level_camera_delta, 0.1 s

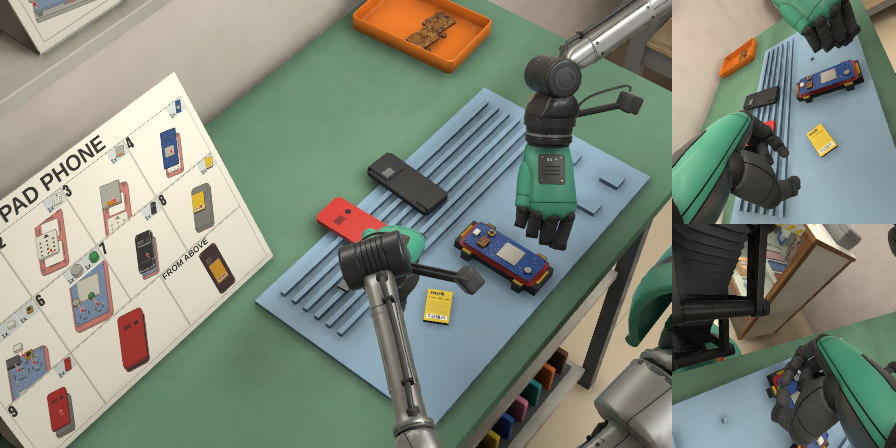R 282 1121 887, 0 100 0, -3 0 -100, 0, tips 18 36 106, 19 54 108, 7 43 69, -10 41 60, -21 40 55. L 77 1090 773, 1 100 0, -26 0 -97, 14, tips 15 -26 124, 15 -68 125, 6 -43 74, -10 -40 66, -22 -39 59. Base. Camera 1180, -1 78 63, 100 1 0

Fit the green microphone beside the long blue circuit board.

R487501483500474500500t501503499i500497499m500500499r500500500l500500500 L500500500500500500500t500500500i500500500m500500500r500500500l500500500 B500500500
